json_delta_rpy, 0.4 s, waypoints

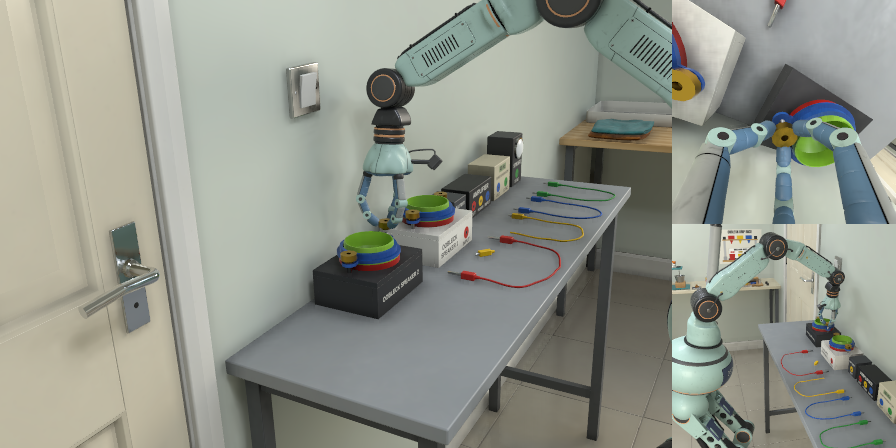R 489 323 126, -6 14 -99, -36 92 15, 24, tips 0 -19 146, 18 10 146, -18 10 145. Base. Camera -485 1140 566, 77 -55 -33, -60 -80 -5

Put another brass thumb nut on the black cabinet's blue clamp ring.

{"arm": {"position": {"x": 0.1, "y": 0.4, "z": -11.8}, "rotation": {"roll": 0.1, "pitch": 0.2, "yaw": 0.0}, "grip": 0.06, "thumb": {"thumb_x": 0.0, "thumb_y": 13.9, "thumb_z": -6.4}, "index": {"index_x": -17.3, "index_y": -10.5, "index_z": -10.0}, "middle": {"middle_x": 17.2, "middle_y": -9.4, "middle_z": -9.0}}, "base": {"forward": 0.1, "left": 0.0, "turn_left": 0.0}}
